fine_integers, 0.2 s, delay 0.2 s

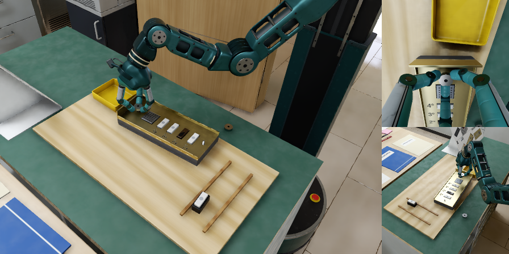R 506 -348 914, 0 0 -100, -91 42 0, 21, tips 0 -18 152, 16 10 152, -16 9 152. Base. Camera 1028 234 1591, -58 -42 -70, -62 78 4
50608,-34812,91388,16968,-26429,-46,2052,0,-1830,15205,1647,951,15197,-1590,918,15219,0,0,0

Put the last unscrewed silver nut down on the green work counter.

50582,-34827,92487,16970,-26432,-32,587,0,-776,14711,317,191,14500,-193,78,14511,-3,0,-1
